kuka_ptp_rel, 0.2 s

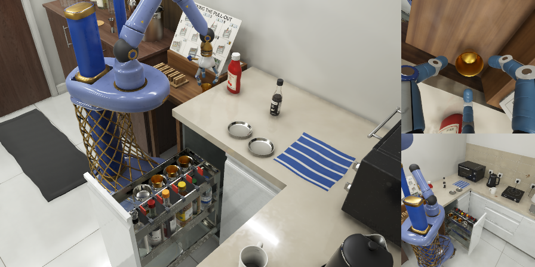R joints -69 35 -23 118 24 32 -40, 318 306 491, 0 -1 -100, 36 93 -1, 73, tips 0 -45 146, 39 22 146, -39 22 146. Torso joints 579. Base. Camera 980 -1163 1480, -33 69 -65, 90 43 1

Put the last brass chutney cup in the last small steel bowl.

PTP_REL {A1 0.07, A2 0.71, A3 0.38, A4 -0.27, A5 0.36, A6 -0.43, A7 -0.01}
GRIP(73.6)
